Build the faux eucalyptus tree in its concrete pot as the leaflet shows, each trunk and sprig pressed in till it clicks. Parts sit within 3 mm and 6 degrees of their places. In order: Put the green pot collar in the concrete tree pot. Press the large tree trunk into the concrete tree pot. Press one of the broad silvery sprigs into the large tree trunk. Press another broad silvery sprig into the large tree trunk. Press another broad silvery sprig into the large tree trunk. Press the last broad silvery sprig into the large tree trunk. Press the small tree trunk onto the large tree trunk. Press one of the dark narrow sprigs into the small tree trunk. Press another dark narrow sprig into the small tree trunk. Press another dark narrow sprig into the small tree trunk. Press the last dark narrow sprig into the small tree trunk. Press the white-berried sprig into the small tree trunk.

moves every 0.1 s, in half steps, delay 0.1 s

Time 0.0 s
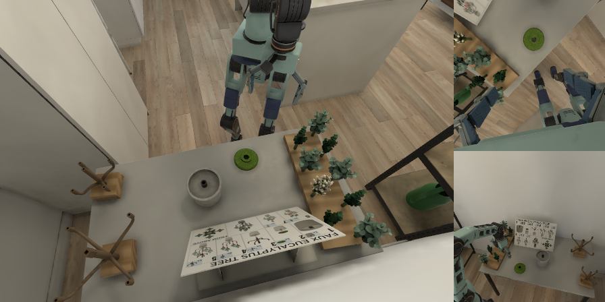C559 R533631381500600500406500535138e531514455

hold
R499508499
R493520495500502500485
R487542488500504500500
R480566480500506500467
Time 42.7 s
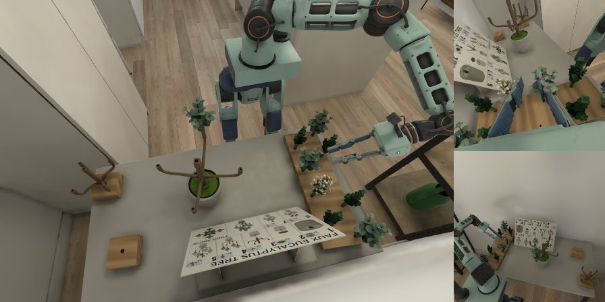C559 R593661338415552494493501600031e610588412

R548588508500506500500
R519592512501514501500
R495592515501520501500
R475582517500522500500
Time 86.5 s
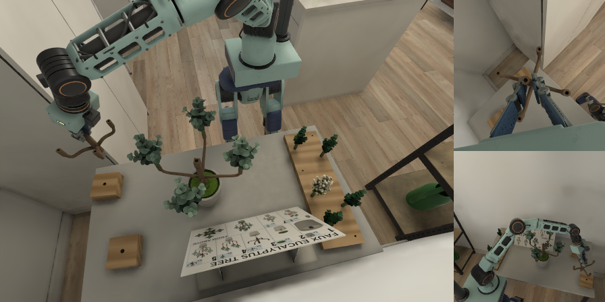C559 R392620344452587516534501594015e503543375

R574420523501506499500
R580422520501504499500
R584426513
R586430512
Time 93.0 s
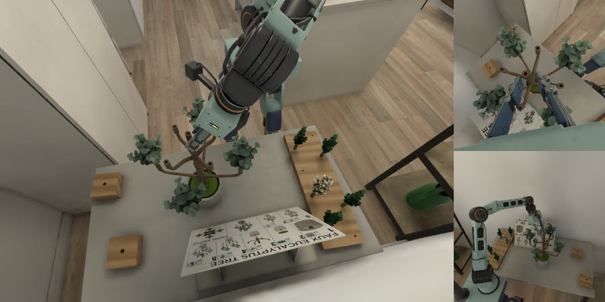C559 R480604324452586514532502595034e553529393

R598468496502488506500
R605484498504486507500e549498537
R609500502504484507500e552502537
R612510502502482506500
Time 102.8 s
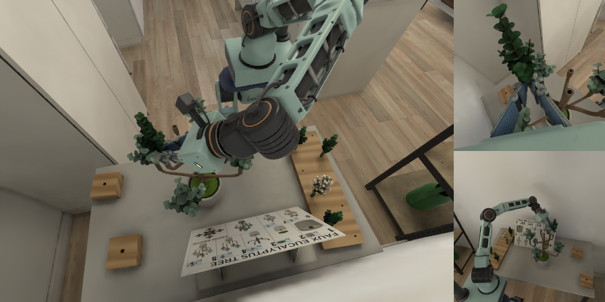C559 R459604312424561524530500595012e554550372

R500508500
hold
hold
hold
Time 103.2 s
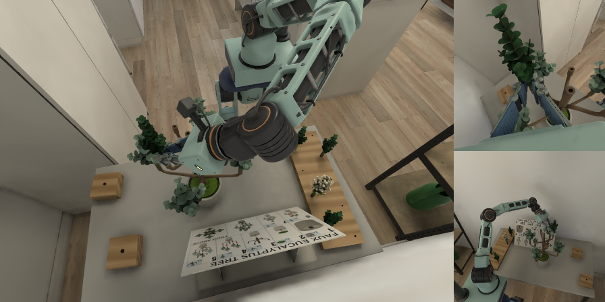C559 R459605312424561524530500595012e554550372

R500508500
R501516501
R501522501
R500524500
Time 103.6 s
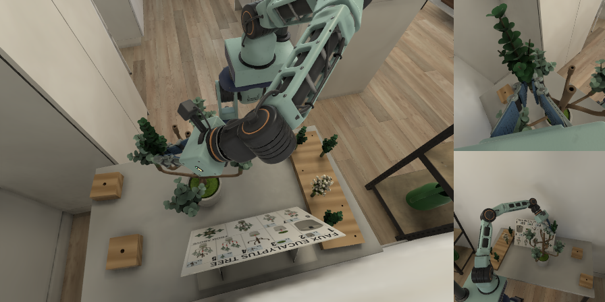C559 R459608312424560523530500596012e555551371

R500522500
R501526499500502497500
hold
hold
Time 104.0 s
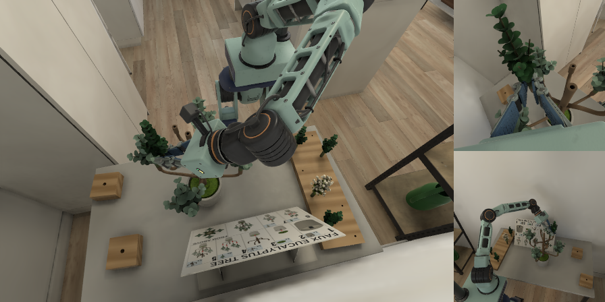C559 R459609312423560523530501595012e555552370

R501518501
R501510501
R501502501
R501496501
R501494501
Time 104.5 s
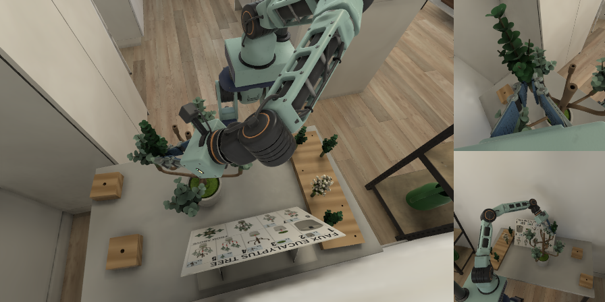C559 R459609312424560524530500595012e555552371

hold
hold
R501498501501500499519
R501500501
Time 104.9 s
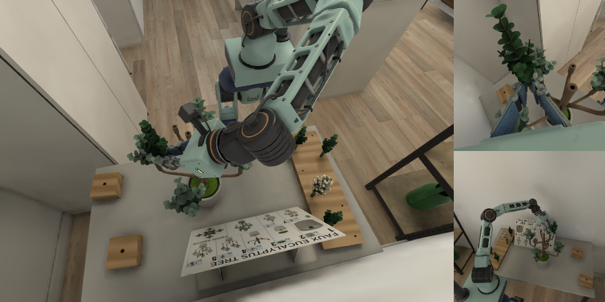C559 R459608312424561524530500595014e555552371

hold
R499504499
hold
hold
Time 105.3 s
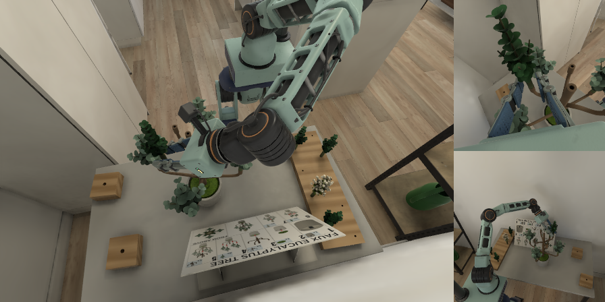C559 R459609312425561524530499595031e554552371

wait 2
R510492496
R522484494
R535480491
R545480487500496500500
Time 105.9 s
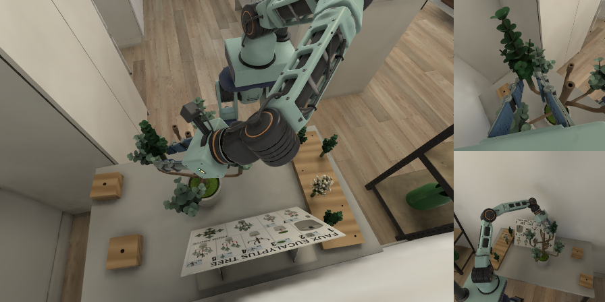C559 R462607311425561524530499595031e555551372

R566484481500492500500
R588490478500488500500
R600500478500486500500
R607506479500484500500
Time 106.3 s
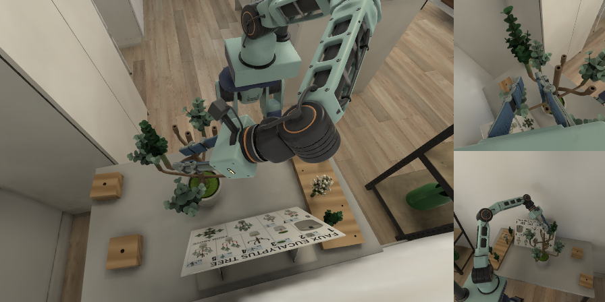C559 R478604307423561518523500597031e564550377

R609512481500482500500
R609516484500482500500
R606520486500482500500
R605524489500482500500
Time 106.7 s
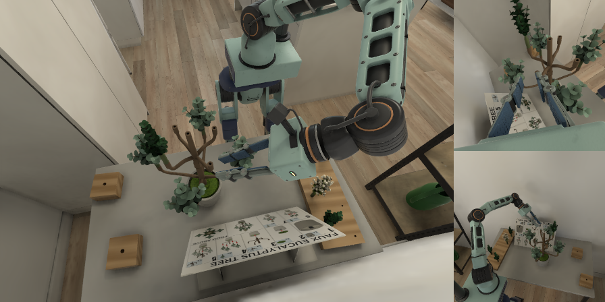C559 R502606303421561508510500600031e574550384

R608528489501482499500
R607530491501482499500
R604536493499482499500
R602540495499482499500
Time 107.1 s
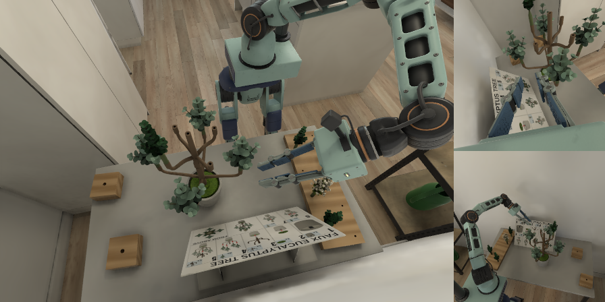C559 R528614301421561495494500600031e583553390

R601544496500482500500
R596546497500482500500
R596550500501480499500
R595554501501480499500
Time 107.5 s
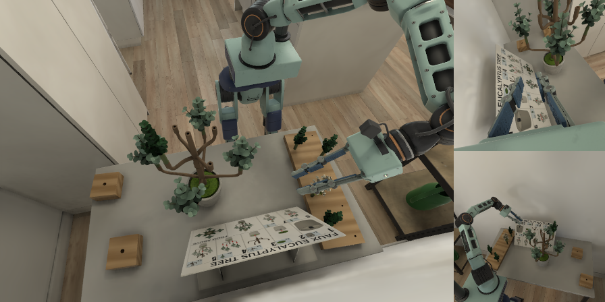C559 R550624300423561484479500598031e591558395

R592560501500482500500
R588564502499482499500
R586570504500480497500
R583574506501480499500
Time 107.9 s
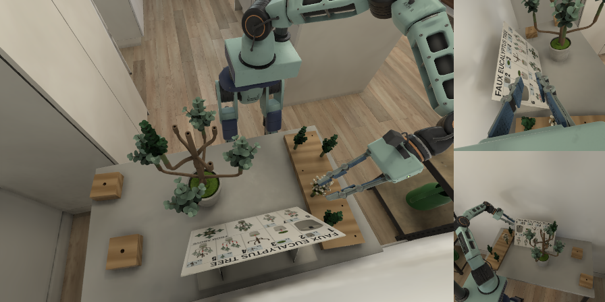C559 R570638301426561473466500594031e598566399

R578578506500480500500
R573582507499480499500
R565586507499480499500
R559590506501480499500
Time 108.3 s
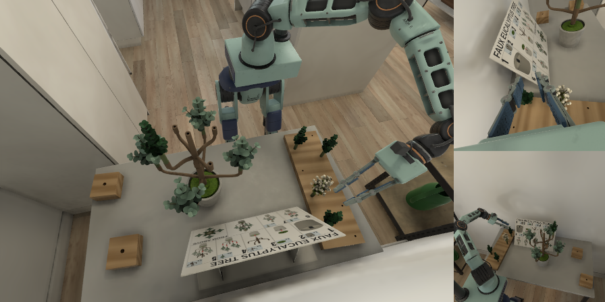C559 R584653302430561464454500589031e604577403

R549598504501480499500
R538600501499482499500
R519592497499484499500
R503578492500488497500
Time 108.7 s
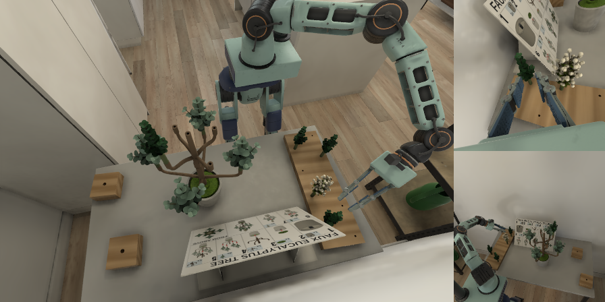C559 R594677302436561453441500581031e607590404

R494552490501492499500
R492530491
R495512494
hold
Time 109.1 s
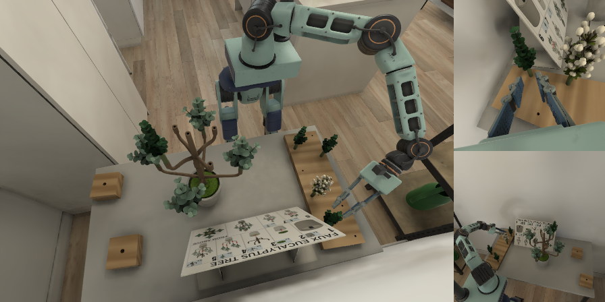C559 R593685301438561452438499579031e607595402

R500498500
hold
R499502499
R486512491497500500500
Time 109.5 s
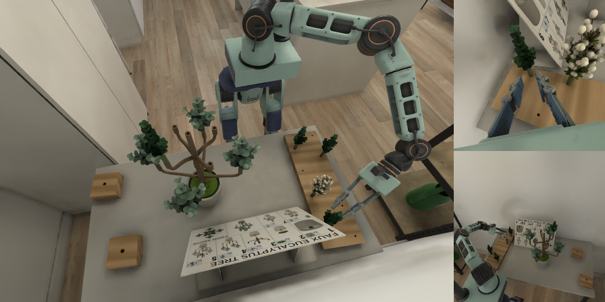C559 R593685301438562452438500579031e607595402

R474524483
R465532475
R465536472
R467532475499500501500
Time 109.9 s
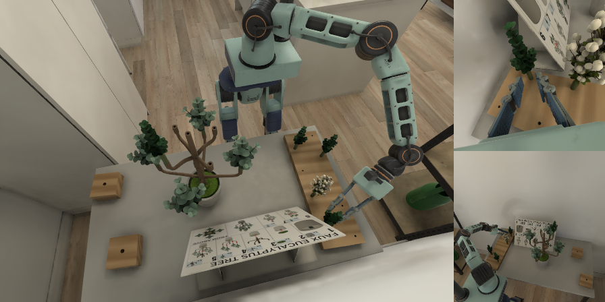C559 R587690296438561451438500579031e605599398

R473526481
R482516486
R489510491
R496504496
